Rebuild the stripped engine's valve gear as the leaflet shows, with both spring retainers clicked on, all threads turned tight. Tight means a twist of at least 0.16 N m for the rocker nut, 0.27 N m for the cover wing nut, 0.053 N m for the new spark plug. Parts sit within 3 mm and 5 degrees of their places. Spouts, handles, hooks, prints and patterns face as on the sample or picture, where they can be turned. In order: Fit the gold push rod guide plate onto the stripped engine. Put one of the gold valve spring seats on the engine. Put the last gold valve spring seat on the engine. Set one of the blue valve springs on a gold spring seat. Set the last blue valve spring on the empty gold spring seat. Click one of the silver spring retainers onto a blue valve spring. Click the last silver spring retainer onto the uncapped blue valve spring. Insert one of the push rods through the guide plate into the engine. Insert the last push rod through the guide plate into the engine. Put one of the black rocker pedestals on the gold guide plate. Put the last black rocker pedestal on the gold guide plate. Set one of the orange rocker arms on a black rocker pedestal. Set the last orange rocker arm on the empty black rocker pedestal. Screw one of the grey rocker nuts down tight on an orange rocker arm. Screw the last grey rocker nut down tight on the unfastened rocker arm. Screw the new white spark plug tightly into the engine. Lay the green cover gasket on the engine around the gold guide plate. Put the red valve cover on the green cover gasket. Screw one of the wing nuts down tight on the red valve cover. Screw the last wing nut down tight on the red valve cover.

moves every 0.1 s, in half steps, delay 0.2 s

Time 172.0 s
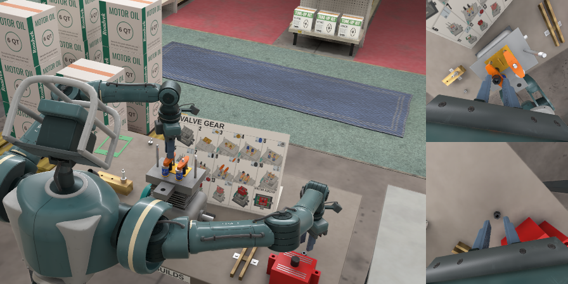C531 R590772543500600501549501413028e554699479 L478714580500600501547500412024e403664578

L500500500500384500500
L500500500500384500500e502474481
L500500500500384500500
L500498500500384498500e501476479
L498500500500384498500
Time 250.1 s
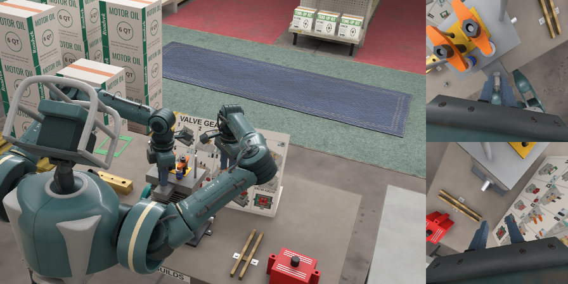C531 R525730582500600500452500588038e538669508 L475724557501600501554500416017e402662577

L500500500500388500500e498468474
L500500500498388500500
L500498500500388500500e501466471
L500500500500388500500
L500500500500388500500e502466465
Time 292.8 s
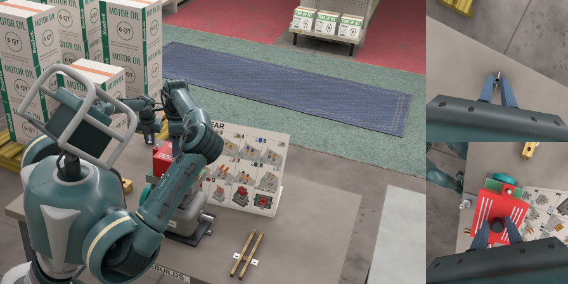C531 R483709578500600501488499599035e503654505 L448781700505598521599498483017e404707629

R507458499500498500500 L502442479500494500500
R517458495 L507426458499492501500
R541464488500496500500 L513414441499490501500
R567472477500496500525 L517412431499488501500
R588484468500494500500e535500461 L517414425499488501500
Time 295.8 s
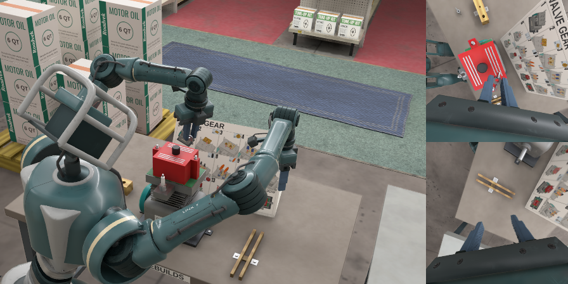C531 R559710544500600500471500596060e529667477 L496698576489598517583500556017e434652594

L506520492500496500500
L501512499
hold
hold
hold
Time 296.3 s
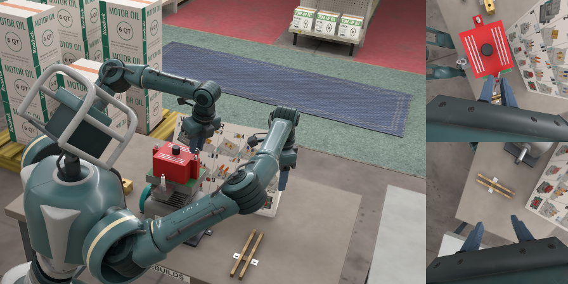C531 R559710544500600500471500596060e529667477 L499703571487598516580500560017e437653592

L500500500
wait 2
L500508500501498499500
L501516501500498497500
L501518501
L501516501
L500514500
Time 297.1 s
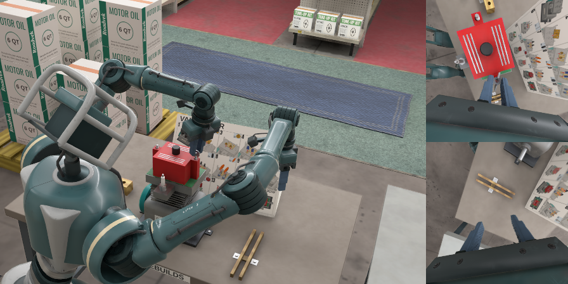C531 R559710544500600500471500596060e529667477 L499706571489598516580499561017e437654593

L500518500
hold
hold
hold
L500512500
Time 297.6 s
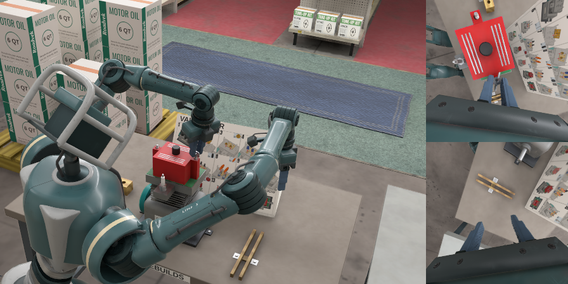C531 R559710544500600500471500596060e529667477 L499706571489598517579498561017e437654594

L500506500
L499504499
hold
hold
L499504496
L502504496
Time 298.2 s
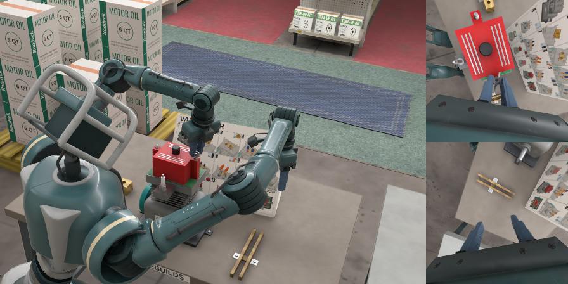C531 R559710544500600500471500596060e529667477 L499706571489598517579499561017e436654594

L503506497
L503506500
L503506503
L500506503
L499506501
hold
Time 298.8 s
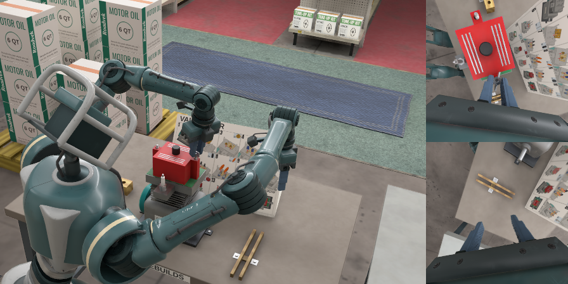C531 R559710544500600500471500596060e529667477 L499706571489598516580499560017e437654594

L500506500
L500510500
L500514500
L499508501
hold
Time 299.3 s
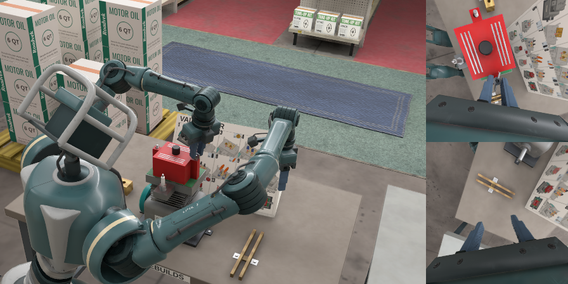C531 R559710544500600500471500596060e529667477 L499708571489598517580499561017e437655594

hold
L499506501500516500500
L499506501500532500500
L499506501500540500500e493500507
L499506501500540500500
L500504503500540500500
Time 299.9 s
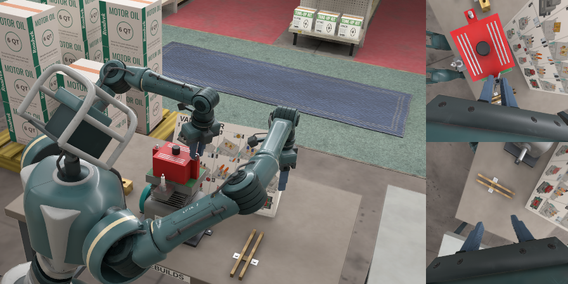C531 R559710544500600500471500596060e529667477 L499708571491598518587499549017e436655595

L500504503500542500500
L500504503500542500500
L500504503500540500500
L500504503501540501500
L500504503501540501500
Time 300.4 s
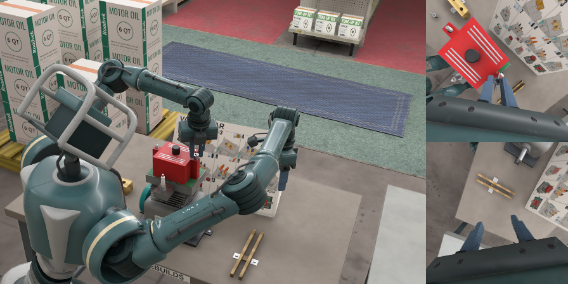C531 R559710544500600500471500596060e529667477 L499708571499598520599499514017e434656598

L500502503499542501500
L500502503499538501528e491504511
L500502503500524500500
L500500500500510500500
hold
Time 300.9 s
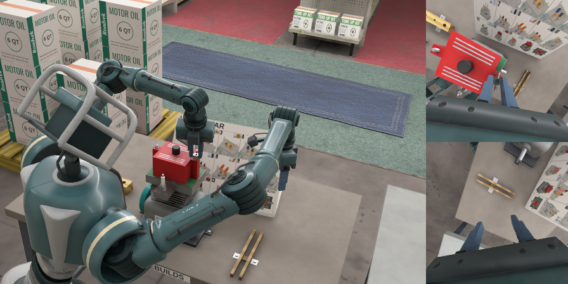C531 R559710544500600500471500596060e529667477 L499708571505598519598499480027e432657601

hold
hold
hold
L500500500496500501500
L500502500489500503500
L500502500482500504500
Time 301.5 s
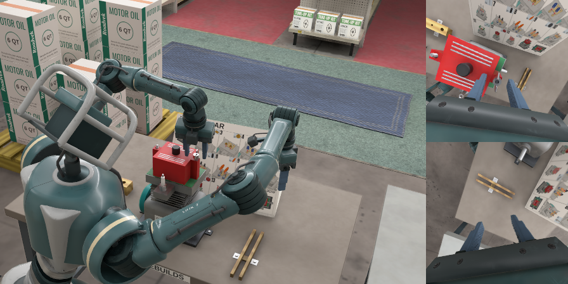C531 R559710544500600500471500596060e529667477 L499708571505598518598499478045e433658601

L501502499474500505500
L500502497477500505500
L499502499484500504500
L499500499493500501500
hold
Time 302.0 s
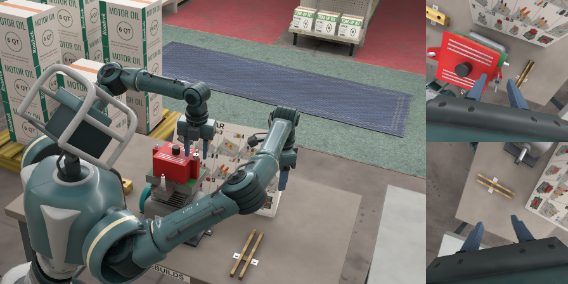C531 R559710544500600500471500596060e529667477 L499708571501600501598499478045e432662605

hold
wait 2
L500500500500500500460
L500500500500500500460
L500500500500500500460
L500500500500500500467
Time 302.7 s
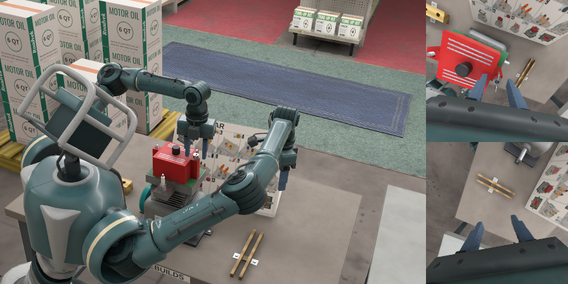C531 R559710544500600500471500596060e529667477 L499708571501600500598499478034e432662606

hold
hold
L500500500500508500500
L500500500500546500500
L500500500500586500500e507516507
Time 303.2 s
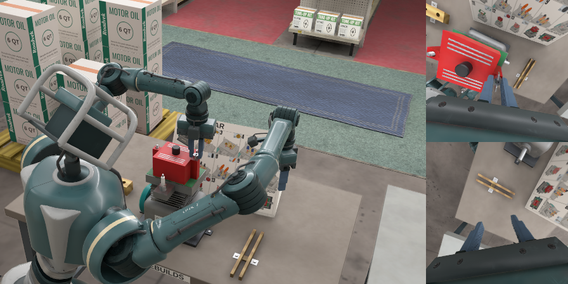C531 R559710544500600500471500596060e529667477 L499708571501600500597499476017e432663606

L500502500500608500500
L500502500501614501500
L500502500501614501500e510522507
L500502500500614500500
L500502500500614500500
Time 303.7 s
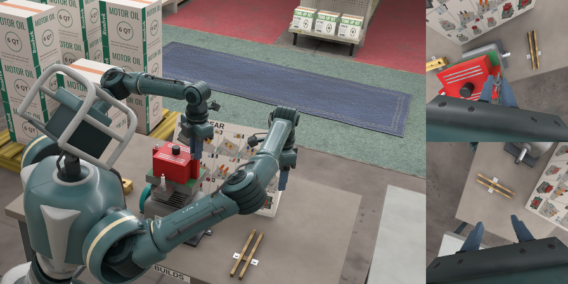C531 R559710544500600500471500596060e529667477 L499708571501600500541499409017e434668608

L500502500503614500500e510520504
L501502499503612500500
L501502499503614500500e507512502
L501502499500614500500e499498499
L501502499500614500500
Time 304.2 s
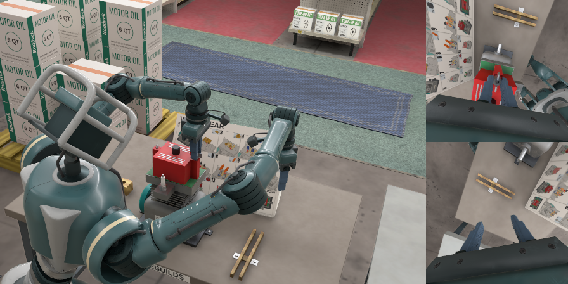C531 R559710544500600500471500596060e529667477 L499708571501600500444501417017e437673609

L501502499500614500500e503504500
L501502499500614500500e500496500
L501502499501614499500
L500502497501614499500e500500500
L500502497500614500500e497494497
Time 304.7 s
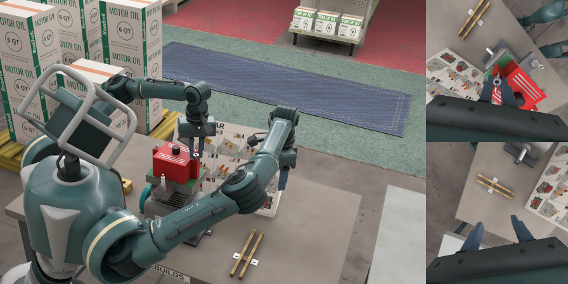C531 R559710544500600500471500596060e529667477 L499708571501600500400501505017e437673609

L500502497500614500500
L499500499500614500500e500498500
L499502499500614500500e500496500
L499502499500614500500
L499502499501614501500e508518503
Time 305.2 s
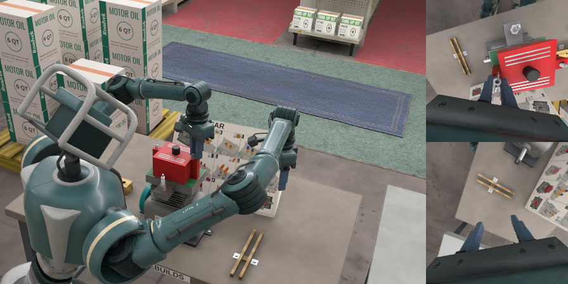C531 R559710544500600500471500596060e529667477 L499708571501600500453501588017e436673609

L499502499503614500500
L499502499501608499500
L499500499500570500500e504510502
hold
hold
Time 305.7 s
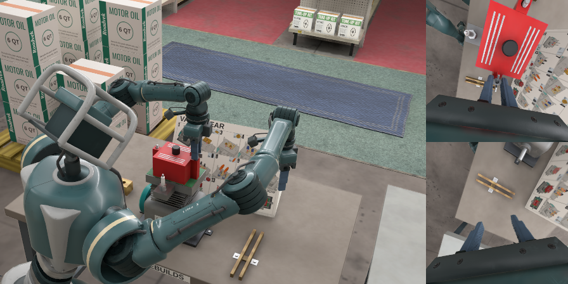C531 R559710544500600500471500596060e529667477 L499708571502600500540500592017e438677610

hold
L500500500501500501528
hold
L500500500
hold
hold
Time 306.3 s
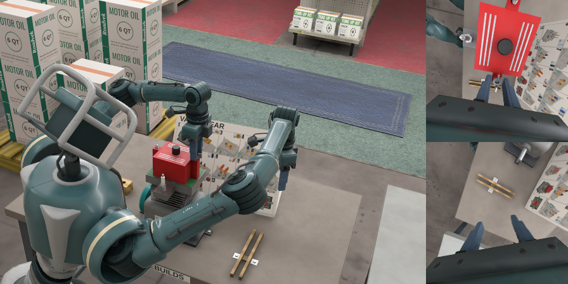C531 R559710544500600500471500596060e529667477 L499709571501600500542499591034e438677610

hold
L500500500499474499500
L500500500499430499500
L500500500500398500500e492482497
L500500500500386500500
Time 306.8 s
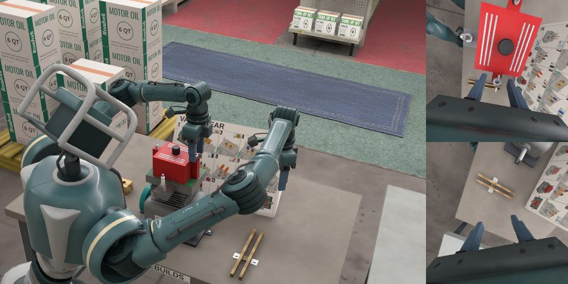C531 R559710544500600500471500596060e529667477 L499709571502600500530500596045e438676610

L500500500500384500500e490478496
L499500501499384499500
L500500500499384499500e492478494
L500500500500384500500
L500500500499384501500e492476491
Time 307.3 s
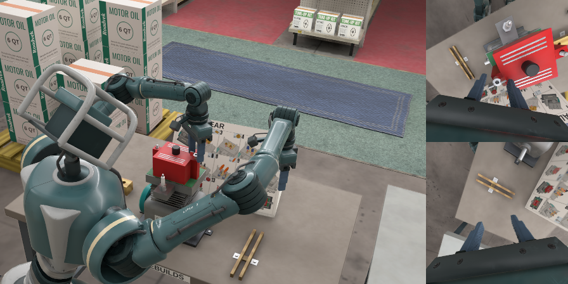C531 R559710544500600500471500596060e529667477 L499709571502600500434501575045e435671609

L500500500500384500500
L500500500499384499500e489474491
L500500500499384499500
L500498500500384500500e489474488
L500500500499384501500
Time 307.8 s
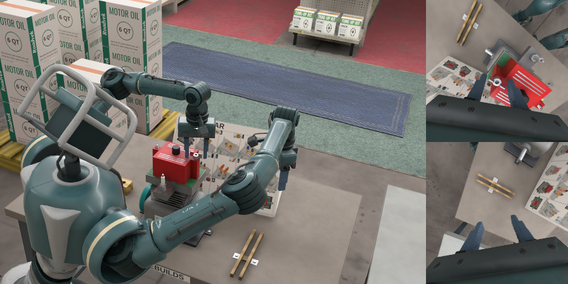C531 R559710544500600500471500596060e529667477 L499709571502600500402502480045e433665607

L500500500500384500500e490474487
L500500500499384499500
L500498500499384499500e489472483
L500500500500384500500
L500500500500384500500e491470479
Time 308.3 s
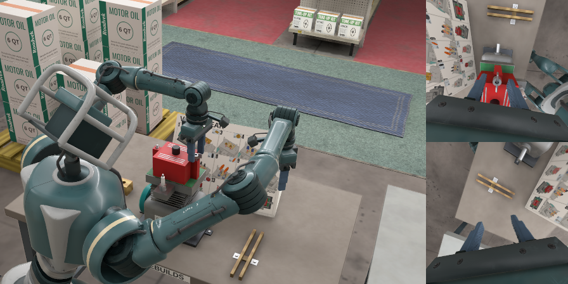C531 R559710544500600500471500596060e529667477 L499709571502600500469500405045e430658603

L500500500499384499500
L500500500499386499500e489470477
L500500500499386501500
L500498500499384501500e492470472
L500500500499384499500e493482481
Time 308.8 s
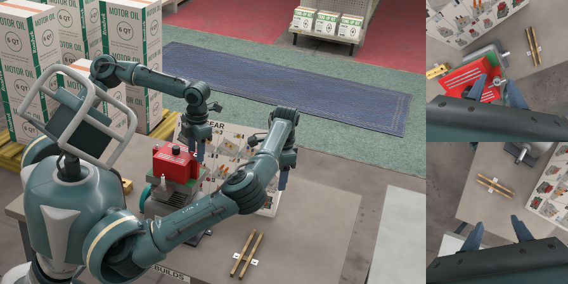C531 R559710544500600500471500596060e529667477 L499709571501600500566499425045e428651597

L499500501500384500500e494494494
L500500500500384500500e499498499
L500500500500384500500e500498500
L500500500500386500500
L500500500500384500500
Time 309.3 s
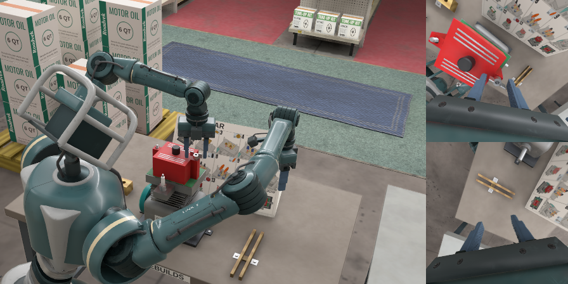C531 R559710544500600500471500596060e529667477 L499709571501600500598499521045e427648595

L500498500500384500500
L500500500499408499500
L500500500499454499500
hold
hold
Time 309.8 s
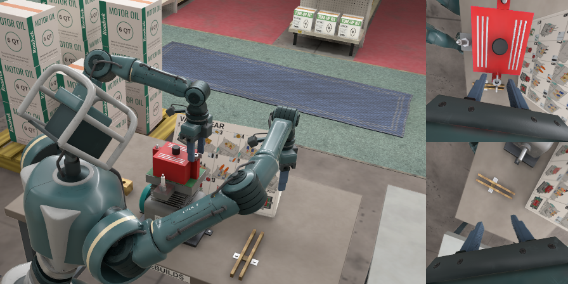C531 R559710544500600500471500596060e529667477 L499709571501600499543500590045e426644590

L500500500501500501460
L500500500501500501460
L500500500500500500460
L500500500499500499464
hold
